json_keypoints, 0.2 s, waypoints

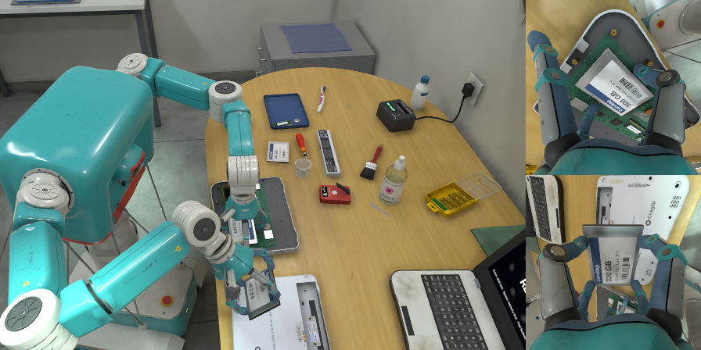R 550 -336 908, 53 0 -85, -77 41 -48, 87, tips 0 -50 123, 51 0 123, 0 50 124, -52 0 123. L 471 -95 786, -1 0 -100, -95 -32 1, 75, tips 0 44 123, 92 0 112, 0 -44 123, -95 0 110. Base. Camera 615 -794 1674, -10 71 -69, 99 16 3
{"right": {"points": [486.1, -336.1, 1009.7, 591.3, -357.6, 934.0, 508.5, -313.6, 882.1], "thumb": [0.0, -50.1, 123.1], "index": [50.7, 0.0, 123.3], "middle": [0.0, 50.5, 123.7], "ring": [-52.0, 0.0, 123.3]}, "left": {"points": [471.6, -95.2, 905.8, 425.8, -109.9, 786.0, 515.9, -79.7, 785.5], "thumb": [0.0, 44.3, 123.3], "index": [91.9, 0.0, 112.3], "middle": [0.0, -44.2, 123.4], "ring": [-95.0, 0.0, 109.7]}, "base": [0.0, 0.0, 0.000]}

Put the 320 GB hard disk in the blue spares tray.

{"right": {"points": [485.9, -336.1, 1009.9, 585.4, -354.5, 930.7, 514.1, -316.6, 886.0], "thumb": [0.0, -16.6, 115.4], "index": [-2.1, 0.0, 103.7], "middle": [0.0, -2.0, 104.2], "ring": [1.3, 0.0, 104.1]}, "left": {"points": [471.0, -94.9, 912.3, 430.2, -108.0, 792.5, 510.4, -81.1, 792.1], "thumb": [0.0, 36.2, 123.3], "index": [95.3, 0.0, 109.0], "middle": [0.0, -36.2, 123.4], "ring": [-96.0, 0.0, 108.7]}}
